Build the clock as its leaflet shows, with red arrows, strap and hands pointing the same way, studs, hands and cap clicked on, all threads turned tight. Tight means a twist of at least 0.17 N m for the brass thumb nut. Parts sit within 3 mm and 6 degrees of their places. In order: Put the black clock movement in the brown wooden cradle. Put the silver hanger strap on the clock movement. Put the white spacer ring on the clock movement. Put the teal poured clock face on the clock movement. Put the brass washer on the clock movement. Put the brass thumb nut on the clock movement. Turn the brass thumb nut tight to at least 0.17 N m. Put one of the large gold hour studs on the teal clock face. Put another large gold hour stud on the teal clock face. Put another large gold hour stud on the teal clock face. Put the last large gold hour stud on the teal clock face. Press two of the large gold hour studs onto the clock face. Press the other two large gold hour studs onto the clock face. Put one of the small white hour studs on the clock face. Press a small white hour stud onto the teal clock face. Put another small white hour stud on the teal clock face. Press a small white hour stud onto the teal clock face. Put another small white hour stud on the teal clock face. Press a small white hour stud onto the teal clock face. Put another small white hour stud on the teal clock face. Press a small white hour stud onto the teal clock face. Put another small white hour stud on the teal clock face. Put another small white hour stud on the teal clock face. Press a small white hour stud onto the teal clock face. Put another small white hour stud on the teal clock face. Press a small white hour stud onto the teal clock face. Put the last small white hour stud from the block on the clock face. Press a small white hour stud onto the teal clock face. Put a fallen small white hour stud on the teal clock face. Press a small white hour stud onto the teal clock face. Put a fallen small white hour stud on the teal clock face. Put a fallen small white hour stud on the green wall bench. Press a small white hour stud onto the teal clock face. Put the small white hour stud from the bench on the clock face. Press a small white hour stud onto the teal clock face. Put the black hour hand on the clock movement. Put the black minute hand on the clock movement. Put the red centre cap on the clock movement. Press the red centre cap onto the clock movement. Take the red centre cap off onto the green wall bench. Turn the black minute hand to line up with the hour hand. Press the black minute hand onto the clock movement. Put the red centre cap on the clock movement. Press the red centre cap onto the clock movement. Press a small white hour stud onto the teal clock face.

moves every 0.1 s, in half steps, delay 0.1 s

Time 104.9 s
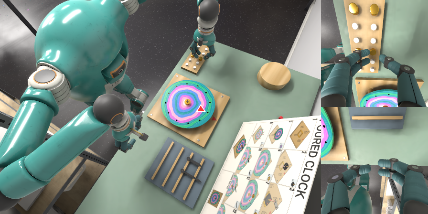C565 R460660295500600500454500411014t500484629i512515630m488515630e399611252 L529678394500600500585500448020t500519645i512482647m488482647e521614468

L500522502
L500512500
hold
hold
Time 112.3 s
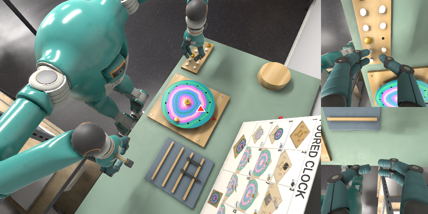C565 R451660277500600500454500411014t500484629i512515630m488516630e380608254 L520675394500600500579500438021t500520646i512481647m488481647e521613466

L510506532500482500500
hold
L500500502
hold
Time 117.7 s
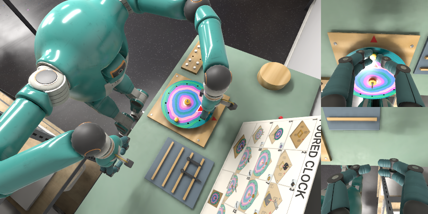C565 R451660277500600500454500411014t500484629i512515630m488516630e380608254 L529675323500600500447500415008t500513646i512488647m488488647e520621397

Lt500496498i500504499m500503499
Lt500500501i500501500m500500501
Lt500502500i500498500m500499500
Lt500503500i500497500m500497500
Lt500504499i500496499m500496499
Lt500506500i500494500m500494500
Lt500506500i500496500
Lt500506500i500498500m500498500
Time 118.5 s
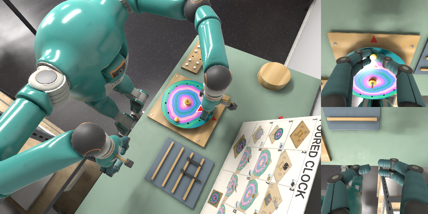C565 R451660277500600500454500411014t500484629i512515630m488516630e380608254 L529675323500600500447500415016t500516645i512483646m488484646e520621397

L500496500
L500486500
L500476508500496500500t500499500
L500470520500490500500
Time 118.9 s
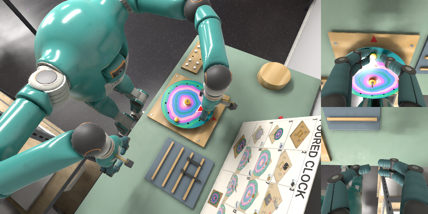C565 R451660277500600500454500411014t500484629i512515630m488516630e380608254 L529674323500600500447500415023t500522645i512482646m488482647e520620397

L503478548500476500500t500498500
L505494586500460502500e533484588
L506508614500448502500e538494615
L504510622500444502500e530498622
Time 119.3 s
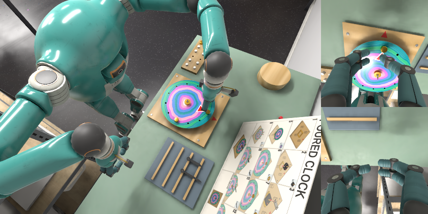C565 R451660277500600500454500411014t500484629i512515630m488516630e380608254 L529670333500600500463500407022t500520645i512482646m488482647e524617408

L504510624500442500500
L504508622500442500500
L504510622502442502500
L506510622502442502500
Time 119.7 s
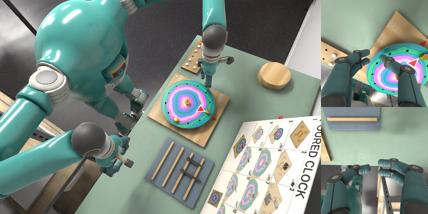C565 R451660277500600500454500411014t500484629i512515630m488516630e380609254 L530672360501600499504499400021t500520645i512482646m488482647e529616435

L506510620500442502500
L504510620500442502500
L504510620500444502500e456484613
L506510622502442500500
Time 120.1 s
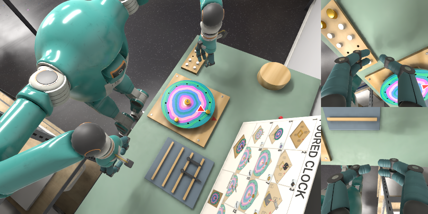C565 R451660277500600500454500411014t500484629i512515630m488516630e380609254 L531674386500600499546499411021t500520645i512482646m488482647e524616461

L506508616502446500500
L504508606502450502500
L503506582500460502500
L503506556500474500500
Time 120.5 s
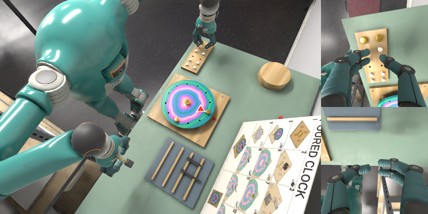C565 R451660277500600500454500411014t500484629i512515630m488516630e380608254 L532676411500600500578500437021t500520645i512482646m488482647e511612483

L502502530500486500500
hold
hold
hold
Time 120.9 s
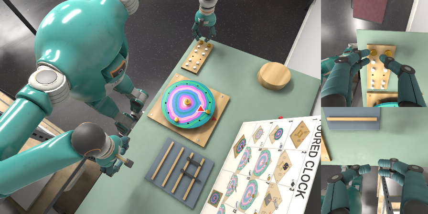C565 R451660277500600500454500411014t500484629i512515630m488516630e380608254 L533676419500600499585500448021t500520645i512482646m488482647e506611489

hold
L500500500
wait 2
L500514500
L500524500
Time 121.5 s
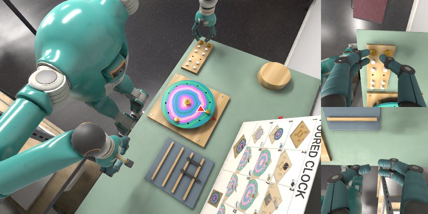C565 R451660277500600500454500411014t500484629i512515630m488516630e380608254 L533676419500600500585500448021t500520645i512482646m488482647e506611489

L500526500
L500522500
hold
hold
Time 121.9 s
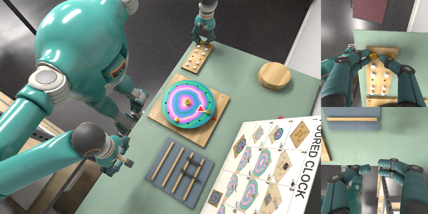C565 R451660277500600500454500411014t500484629i512515630m488516630e380608254 L533682419500600500585500448021t500520645i512482646m488482646e507612488

L500502500
hold
Lt500497500i500504500m500504500
Lt500496500m500505500
Li500505500
Lt500496500i500505500m500505500
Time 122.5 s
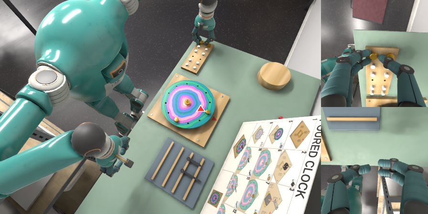C565 R451660277500600500454500411014t500484629i512515630m488516630e380608254 L533682419500600500585500448016t500517645i512484646m488485646e507612488

Lt500496500i500505500m500505500
Lt500496500i500505500m500505500
Lt500501500i500501500m500502500
Lt500497499i500502499m500502499
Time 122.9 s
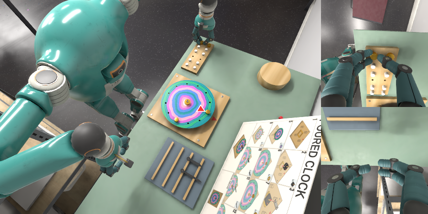C565 R451660277500600500454500411014t500484629i512515630m488516630e380608254 L533681419500600500585500448010t500515646i512488647m488488647e507612488

Lt500494498i500504498m500504498
Lt500491496i500506497m500506497
Lt500492497
L500494502t500492497i500506498m500506498
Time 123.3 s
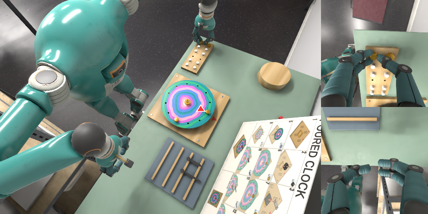C565 R451660277500600500454500411014t500484629i512515630m488516630e380608254 L533682419500600500585500448008t500514645i512488646m488489646e507612488

L500482498
L494472486500508500500
L484468470502518500500i500507498
L465474439500538500500
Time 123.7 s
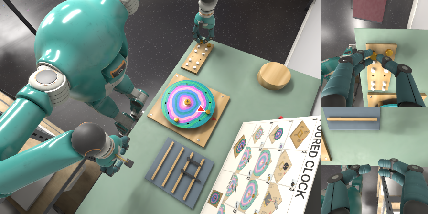C565 R451660277500600500454500411014t500484629i512515630m488516630e380608254 L532677417500600500583500444008t500513645i512488646m488489646e507612488

L449482409500556500500e551504435
L438488397500564500500e559504413
L436490393500568500500e559506399
L438490395500566500500e552506393
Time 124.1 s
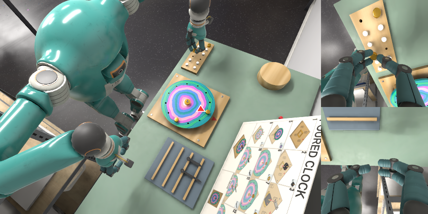C565 R451660277500600500454500411014t500484629i512515630m488516630e380608254 L521673398500600500554500416008t500514645i512489647m488489646e517612475

L438492395500566502500e546508383
L438490393498566502500e534504377
L438490393498566500500e524504376
L436492393500566500500e514506370
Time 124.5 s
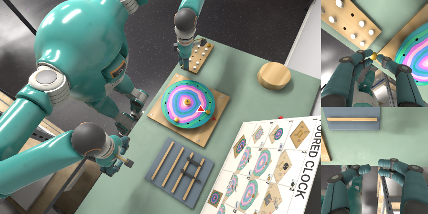C565 R451660277500600500454500411014t500484629i512515630m488516630e380608254 L507672375500600500506500400008t500514645i512489647m488489646e526614450

L438494395500566500500e502502374
L445496405498560500500
L451500417498552500500
L465504441498536500500
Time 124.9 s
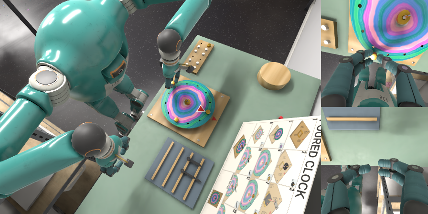C565 R451660277500600500454500411014t500484629i512515630m488516630e380608254 L494670353500600501460501408008t500514645i512489647m488489646e527614422

L479508466500522500500
L492506486
L498502496498502500500
hold
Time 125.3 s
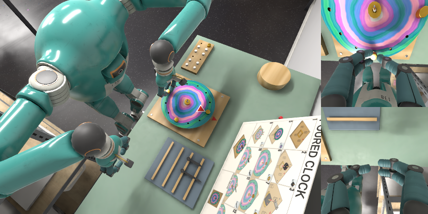C565 R451660277500600500454500411014t500484629i512515630m488516630e380608254 L490672346500600501447501415008t500514645i512489647m488489646e525616412

hold
hold
L502506502
L504512502
L502514502
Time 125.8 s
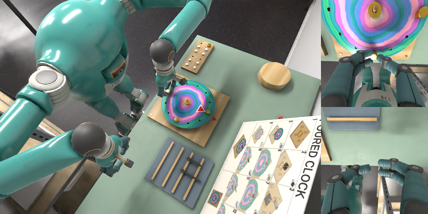C565 R451660277500600500454500411014t500484629i512515630m488516630e380608254 L490672346500600500447500415008t500514645i512489647m488489646e525616412

L500512500
L500508500
hold
hold
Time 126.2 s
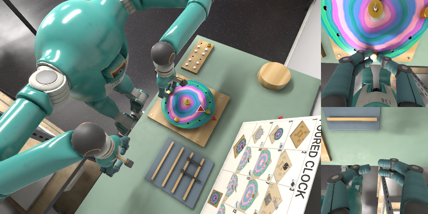C565 R451660277500600500454500411014t500484629i512515630m488516630e380608254 L491674346500600500447500415008t500514645i512489647m488489646e526618412

Lt500494498i500505498m500505498
Lt500498499i500502499m500502499
Lt500501500i500499500m500499500
Lt500502500i500498500m500498500
Lt500503500i500497500m500496500
Lt500504500i500495500m500495500
Li500496500
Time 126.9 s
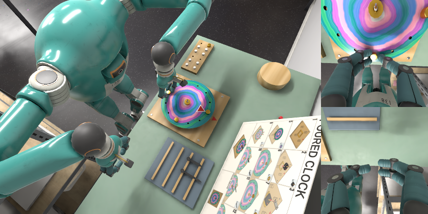C565 R451660277500600500454500411014t500484629i512515630m488516630e380608254 L491674347500600500447500415013t500517645i512486647m488486646e526618412

Lt500501500i500496500m500496500
Lt500501500
L500490500
L502480502
